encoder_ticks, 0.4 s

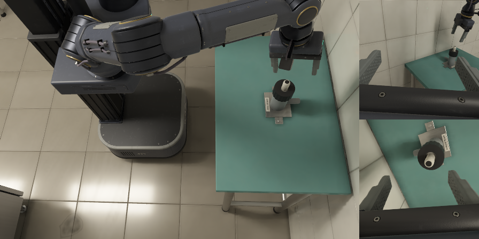R joints 24 43 43 71 125 -73 127, 609 -270 1036, 21 -4 -98, -95 24 -21, 84. L joints 48 -23 -8 143 75 79 43, 315 237 1180, 81 -58 -7, -58 -81 -3, 110. Torso joints 541. Base. Camera 399 -706 1721, -11 39 -91, 99 3 -11
2320,2540,2540,2854,3475,1219,3491,84,2593,1788,1957,3674,2901,2947,2532,110,541,0,0,2048

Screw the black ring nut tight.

2326,2526,2552,2859,3474,1224,3460,84,2592,1787,1957,3674,2901,2946,2533,110,541,0,0,2048
